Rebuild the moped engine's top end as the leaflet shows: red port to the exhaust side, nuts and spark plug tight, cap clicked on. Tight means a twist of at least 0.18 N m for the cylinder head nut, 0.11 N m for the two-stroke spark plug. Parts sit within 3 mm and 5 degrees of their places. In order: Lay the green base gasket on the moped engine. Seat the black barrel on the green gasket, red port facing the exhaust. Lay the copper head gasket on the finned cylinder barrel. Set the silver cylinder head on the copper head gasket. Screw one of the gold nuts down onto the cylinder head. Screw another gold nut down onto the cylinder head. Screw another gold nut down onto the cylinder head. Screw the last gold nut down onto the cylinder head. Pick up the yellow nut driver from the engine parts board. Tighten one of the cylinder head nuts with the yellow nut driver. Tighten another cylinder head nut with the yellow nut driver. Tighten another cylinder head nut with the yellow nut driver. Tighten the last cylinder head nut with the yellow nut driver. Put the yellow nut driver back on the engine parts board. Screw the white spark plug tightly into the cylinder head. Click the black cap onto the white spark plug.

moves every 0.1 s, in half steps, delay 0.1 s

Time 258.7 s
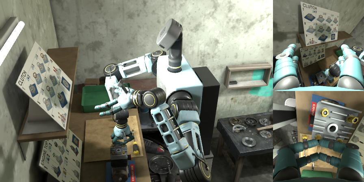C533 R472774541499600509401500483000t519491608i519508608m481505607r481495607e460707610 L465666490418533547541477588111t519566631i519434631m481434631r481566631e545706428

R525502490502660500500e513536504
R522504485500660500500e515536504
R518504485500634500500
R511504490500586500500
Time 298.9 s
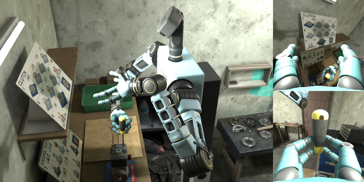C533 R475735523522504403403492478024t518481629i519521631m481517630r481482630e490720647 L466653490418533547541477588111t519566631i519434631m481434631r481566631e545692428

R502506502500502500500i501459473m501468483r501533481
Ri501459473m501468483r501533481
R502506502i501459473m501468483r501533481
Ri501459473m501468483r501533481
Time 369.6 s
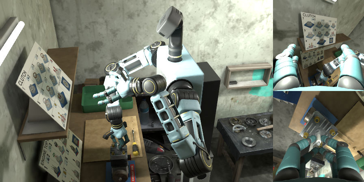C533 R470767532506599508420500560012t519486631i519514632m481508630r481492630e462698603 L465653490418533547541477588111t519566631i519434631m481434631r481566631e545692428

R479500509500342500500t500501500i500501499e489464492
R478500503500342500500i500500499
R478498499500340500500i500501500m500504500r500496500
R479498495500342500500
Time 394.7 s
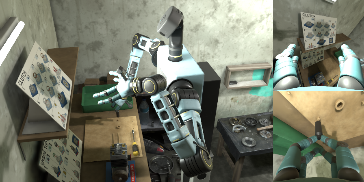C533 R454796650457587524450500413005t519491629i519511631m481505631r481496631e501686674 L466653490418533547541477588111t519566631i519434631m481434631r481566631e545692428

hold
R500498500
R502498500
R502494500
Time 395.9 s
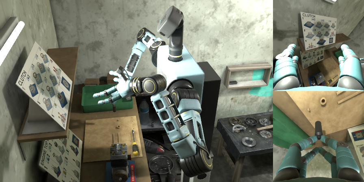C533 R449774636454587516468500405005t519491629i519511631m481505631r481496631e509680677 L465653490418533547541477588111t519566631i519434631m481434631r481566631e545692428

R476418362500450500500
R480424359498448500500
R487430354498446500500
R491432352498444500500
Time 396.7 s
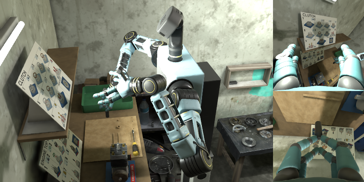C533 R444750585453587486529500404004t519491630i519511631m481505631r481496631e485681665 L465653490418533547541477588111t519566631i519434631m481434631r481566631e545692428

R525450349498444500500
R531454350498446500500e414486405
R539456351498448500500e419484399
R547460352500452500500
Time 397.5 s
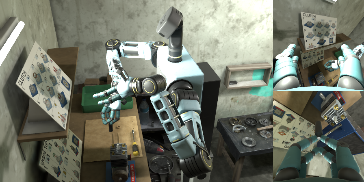C533 R456738539467587464573500432004t519491630i519511630m481505631r481496631e462679636 L465653490418533547541477588111t519566631i519434631m481434631r481566631e545692428

R555522421498480500500
R538536454498488500500
R519532479
hold
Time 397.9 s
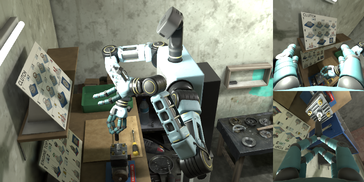C533 R464741525471587461580500440004t519491630i519511630m481505631r481496631e458682620 L465653490418533547541477588111t519566631i519434631m481434631r481566631e545692428

R504506501498498500500
hold
hold
hold
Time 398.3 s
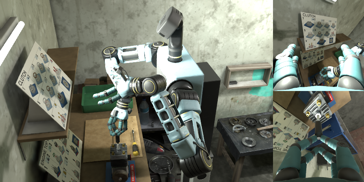C533 R465743525471587460581500441004t519491630i519511630m481505631r481496631e458683619 L465653490418533547541477588111t519566631i519434631m481434631r481566631e545692428

R499512504499500496500
R497524505499500492500
R497536505
R499540504
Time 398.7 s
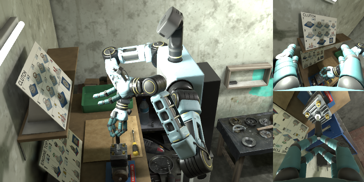C533 R464745525473587460581498441004t519491630i519511630m481505631r481496631e458684620 L465653490418533547541477588111t519566631i519434631m481434631r481566631e545692428

R501542504
R503540504
R502528502
hold
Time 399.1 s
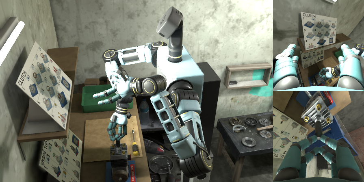C533 R464753525474588459581497441004t519491630i519511630m481505631r481496631e459689620 L465653490418533547541477588111t519566631i519434631m481434631r481566631e545692428

hold
R503500504
hold
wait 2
R502506502
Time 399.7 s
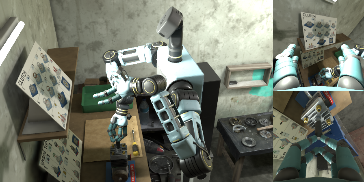C533 R464753525474588459581497441004t519491630i519511630m481505631r481496631e459689620 L465653490418533547541477588111t519566631i519434631m481434631r481566631e545692428

R502512502
R502516502e501504496
R503518504e502504498
R503518504e502504498
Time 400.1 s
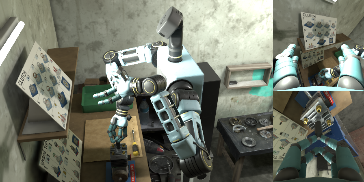C533 R464755525474588459581497441004t518491630i519511630m481505631r481496631e459690620 L465653490418533547541477588111t519566631i519434631m481434631r481566631e545692428

R503520504
hold
Rt501524485i500464474
hold
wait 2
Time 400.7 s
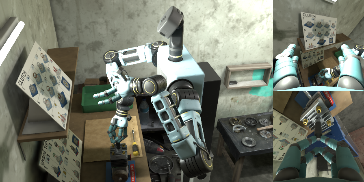C533 R464755525474588459581497442004t518490629i519510630m481505631r481496631e459689619 L466653490418532547541477588111t519566631i519434631m481434631r481566631e545692428

R503512504
R503506504
R503500504
R503494504
hold
R503496504
hold
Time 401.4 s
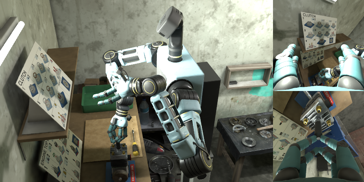C533 R464755525474588460581497441004t519490629i519511630m481505631r481496631e459689620 L465653490418533547541477588111t519566631i519434631m481434631r481566631e545692428

hold
R503490504
R503484504
R503484504
hold
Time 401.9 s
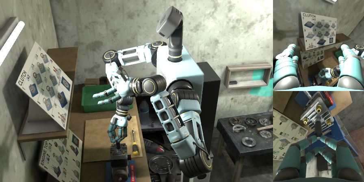C533 R464754525474588459581497441005t519490629i519511630m481505631r481496631e459689620 L465653490418533547541477588111t519566631i519434631m481434631r481566631e545692428

hold
hold
Rt499518490i500470478
Rt499518489
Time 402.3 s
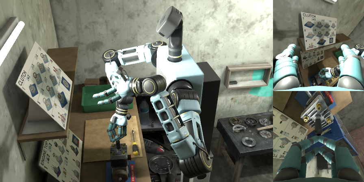C533 R464753525474587459581497441000t519496627i519505628m481505631r481496631e459688620 L465653490418533547541477588111t519566631i519434631m481434631r481566631e545692428

Rt500499502i500496499m500490495r500510495
R505504505t500508497i500481490m500476485r500524485
R505508505t500517490i500469478m500464472r500536472
R503518504t500499502i500505502m500499500r500501500
R503524506t500500501i500496499m500491496r500509496
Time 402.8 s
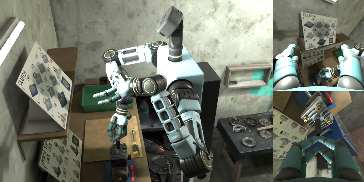C533 R464753525474587459581497441000t518494628i519505629m481505631r481496631e459688620 L466653490418532547541477588111t519566631i519434631m481434631r481566631e545692428

R503530506t500510495i500481489m500476485r500524485
R503532506t500519488i500469478m500464472r500537471
Rt500521487i500467476m500462470r500538469
Rm500463470
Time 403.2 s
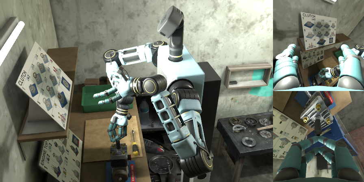C533 R464753525474587459581497442000t518494628i519505628m481505631r481496631e459689620 L466653490418532547541477588111t519566631i519434631m481434631r481566631e545692428

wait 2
R501522506
R501512506
R501502506
R503494506
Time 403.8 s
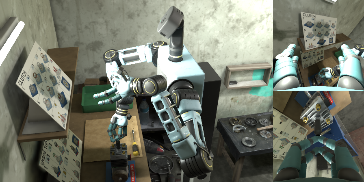C533 R464753525474588459581497441000t518494628i519505628m481505631r481496631e459688620 L466653490418532547541477588111t519566631i519434631m481434631r481566631e545692428

Ri500468476
R503494506
hold
R505496507500500500500t501499501i500496499m500491496r500509496
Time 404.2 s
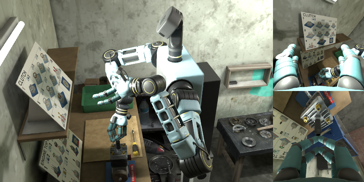C533 R464752525474588459581496441000t518495628i519505629m481505631r481496631e459688620 L465653490418533547541477588111t519566631i519434631m481434631r481566631e545692428

Rt501509496i500481489m500477486r500524485
R503498506t500518489i500469477m500465473r500535472
Rt500516491i500474482m500469479r500531478
Rt500512493i500477486m500473483r500527482
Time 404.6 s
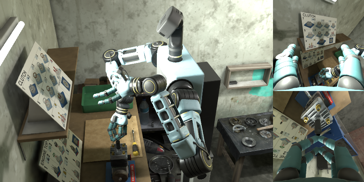C533 R464752525474588459581496441000t519494629i519505629m481505631r481496631e459688620 L466653490418533547541477588111t519566631i519434631m481434631r481566631e545692428

R500502502t500499498i500494495m500492493r500508493
Rt500484502i500515501m500514500r500485500
Rt500478503i500523502m500522500r500477500
R505490507
R510470515
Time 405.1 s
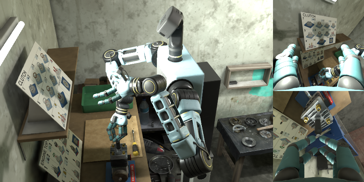C533 R464752525474588459581496441018t519481630i519515630m481515630r481486630e459688620 L465653490418533547541477588111t519566631i519434631m481434631r481566631e545692428

R516448524m500506500
R521432531
R523422535
R524416537e501452532
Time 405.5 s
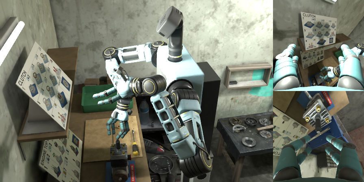C533 R466746528474588459581496441040t519472631i519527631m481527631r481472631e459685623 L465653490418533547541477588111t519566631i519434631m481434631r481566631e545692428

R524418537e502450530
R523422533
R518438528
hold
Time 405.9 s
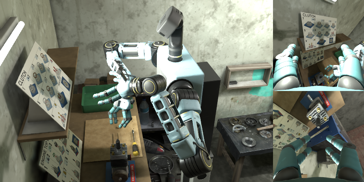C533 R469732533474588459581496441040t519472631i519528631m481528631r481472631e459677628 L465653490418532547541477588111t519566631i519434631m481434631r481566631e545692428

hold
R503494504
hold
hold
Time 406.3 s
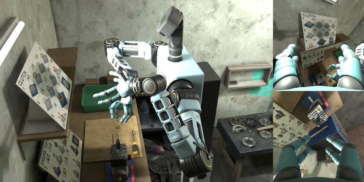C533 R471728535474588459581497441040t519472631i519528631m481528631r481472631e460675630 L465653490418533547541477588111t519566631i519434631m481434631r481566631e545692428

hold
hold
hold
hold
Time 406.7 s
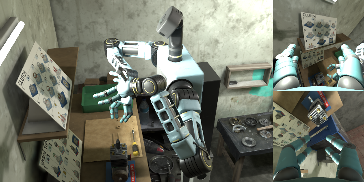C533 R471728535474588459581496441040t519472631i519528631m481528631r481472631e460675630 L465653490418533547541477588111t519566631i519434631m481434631r481566631e545692428

hold
hold
hold
hold
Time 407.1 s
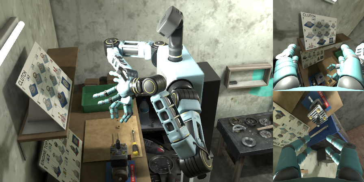C533 R471728535474588459581496441040t519472631i519528631m481528631r481472631e460675630 L465653490418533547541477588111t519566631i519434631m481434631r481566631e545692428

done
